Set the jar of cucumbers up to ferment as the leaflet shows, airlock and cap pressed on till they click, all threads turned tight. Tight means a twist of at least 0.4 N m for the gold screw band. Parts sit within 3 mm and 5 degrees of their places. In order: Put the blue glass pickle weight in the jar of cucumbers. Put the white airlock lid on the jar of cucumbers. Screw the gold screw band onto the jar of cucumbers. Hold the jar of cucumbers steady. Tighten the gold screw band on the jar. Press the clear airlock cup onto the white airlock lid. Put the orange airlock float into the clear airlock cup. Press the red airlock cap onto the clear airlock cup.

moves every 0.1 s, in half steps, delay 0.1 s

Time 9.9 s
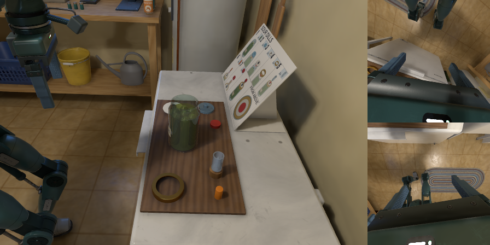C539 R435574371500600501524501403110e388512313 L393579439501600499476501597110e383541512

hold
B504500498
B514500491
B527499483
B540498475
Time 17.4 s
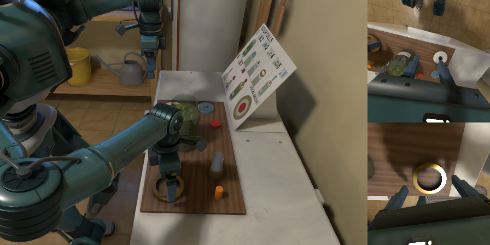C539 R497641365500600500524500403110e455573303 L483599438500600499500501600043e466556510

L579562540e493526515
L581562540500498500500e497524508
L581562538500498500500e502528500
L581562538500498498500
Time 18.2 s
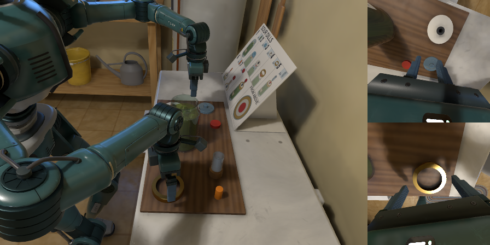C539 R497641365500600500524500403110e455573303 L518626455499600500495500600039e466569511

L567556531502498498500
L548546520500498498500
L527536508
L510520501
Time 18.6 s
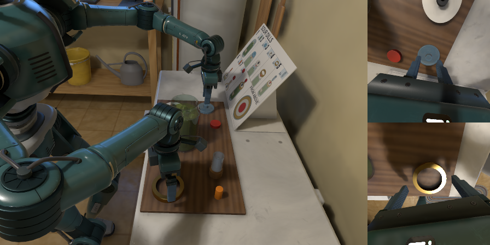C539 R497641365500600500524500403110e455573303 L530638461500600500494500600039e469574505

L502508498
hold
hold
L500508500
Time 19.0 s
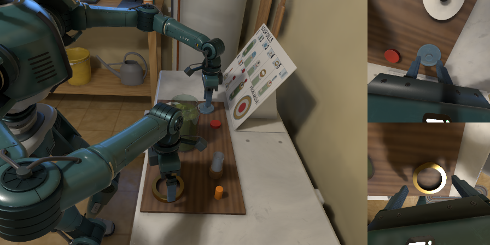C539 R497641365500600500524500403110e455573303 L531640461500600500494500600039e470575504

L498518500
L498524500
L498522500
hold
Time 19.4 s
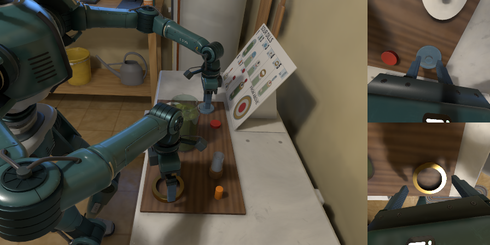C539 R497641365500600500524500403110e455573303 L531643461500600500494500600039e469577504

L500504500
hold
L500500498500500500461
hold
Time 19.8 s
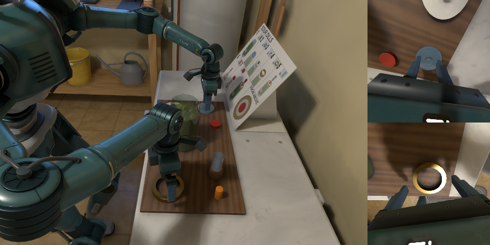C539 R497641365500600500524500403110e455573303 L531644461500600500494500600038e469578503

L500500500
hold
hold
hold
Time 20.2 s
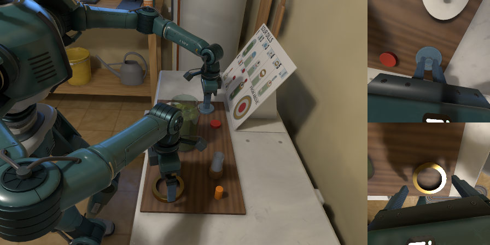C539 R497641365500600500524500403110e455573303 L531644461500600500494500600019e469578503

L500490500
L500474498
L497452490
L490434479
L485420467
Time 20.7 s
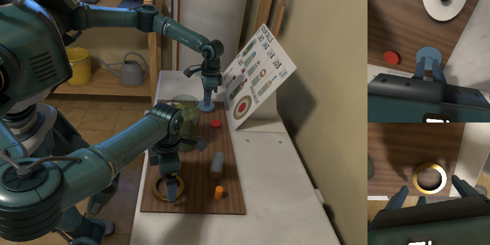C539 R497641365500600500524500403110e455573303 L530639460500600500493500600020e470575504

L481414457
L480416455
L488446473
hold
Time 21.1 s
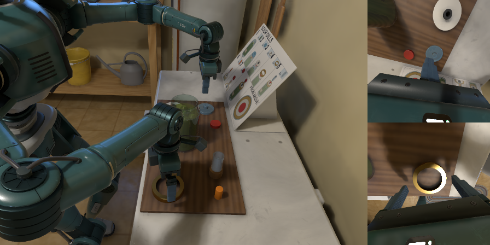C539 R497641365500600500524500403110e455573303 L526621452501600500494500600000e471567503

hold
L503514508500500500539
L507528513
L512548527
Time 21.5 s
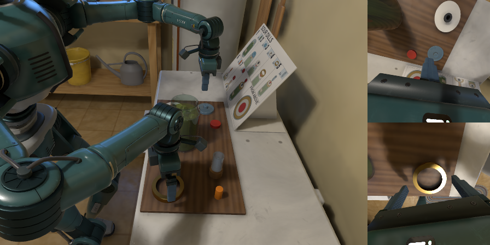C539 R497641365500600500524500403110e455573303 L526620451500600500494500600000e471567503

L515562535
L515564533
L512556525
L507544513
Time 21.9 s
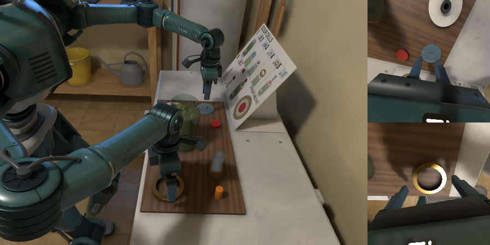C539 R497641365500600500524500403110e455573303 L529632458500600500494500600036e470572504

L503534508500500500500
L500518504
hold
hold
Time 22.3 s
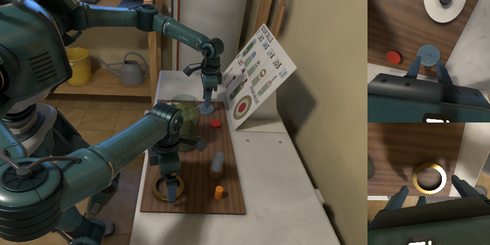C539 R497641365500600500524500403110e455573303 L530639460500600500493500600039e470576504

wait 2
L502512498
L502522498
L500528498
L500526500
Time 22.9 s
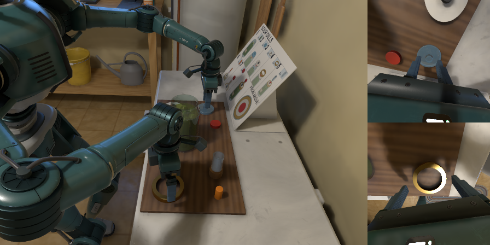C539 R497641365500600500524500403110e455573303 L530641460500600500494500600039e470577503

hold
L500504502
hold
L500500500500500500461
hold
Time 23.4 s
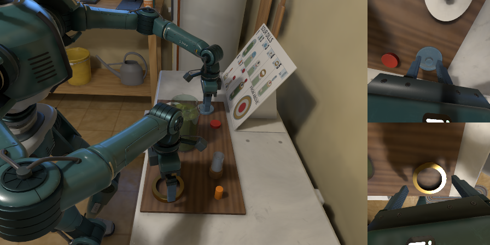C539 R497641365500600500524500403110e455573303 L530645460500600500494500600039e470578503

hold
hold
hold
hold
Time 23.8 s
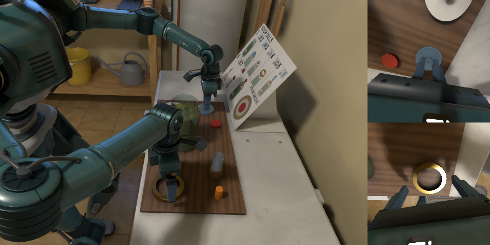C539 R497641365500600500524500403110e455573303 L530645460500600500494500600019e470578503

L498490500
L498474498
L497452492
L492434481
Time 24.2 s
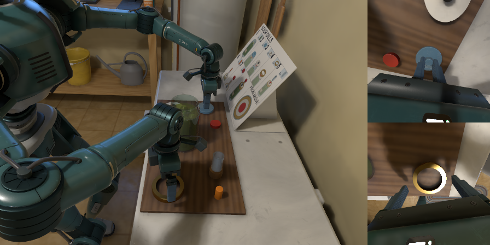C539 R497641365500600500524500403110e455573303 L530642460500600500494500600019e470577503

L487422467
L483412459
L480408455
L478406454
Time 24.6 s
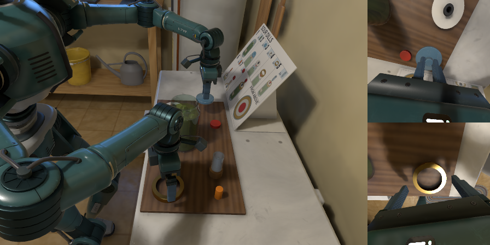C539 R497641365500600500524500403110e455573303 L527626453500600500494500600019e470570503

L478406450
L478410448
L473418440
L468430430
